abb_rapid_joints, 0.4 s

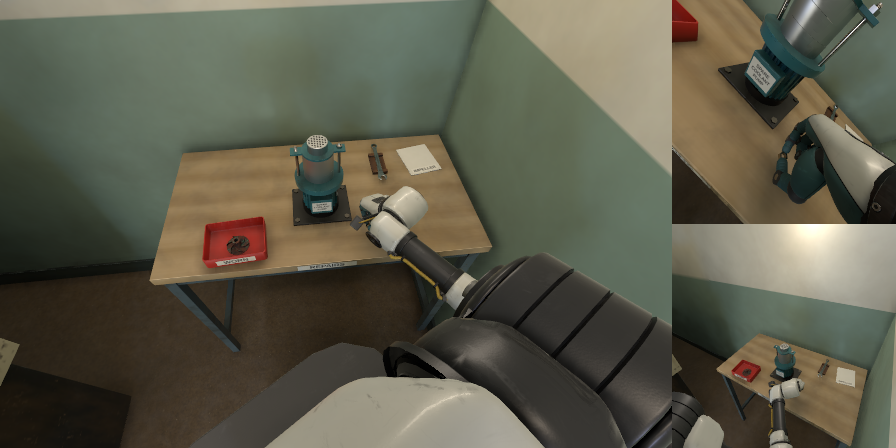R joints -11 32 101 16 -54 26, 401 -416 36, 1 0 -100, 97 -25 1, 1, tips 18 34 107, 18 58 108, 6 44 64, -10 41 57, -22 40 52. Torso joints 418. Base. Head -36 54. Camera 52 -48 732, 48 -35 -81, -59 -81 0
MoveAbsJ [-10.9,32.3,101.2,16.3,-53.7,25.7], vmax, fine, tool0;
g_MoveTo 1.3;
Set_thumb [18.3,34.4,106.7];
Set_index [18.4,57.7,108.0];
Set_middle [6.4,43.7,64.5];
Set_ring [-10.0,40.7,57.5];
Set_little [-21.7,40.5,52.4];
Set_torso [418.4];
Set_base [0.0,0.0,0.0];
Set_head [-36.1,53.5];

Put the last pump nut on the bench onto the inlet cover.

MoveAbsJ [-9.1,40.7,116.0,21.1,-68.6,33.4], vmax, fine, tool0;
g_MoveTo 0.0;
Set_thumb [20.3,57.2,91.1];
Set_index [23.4,36.6,92.0];
Set_middle [6.4,44.7,62.4];
Set_ring [-10.1,40.9,57.1];
Set_little [-21.4,40.7,51.6];
Set_base [0.1,0.0,0.0];
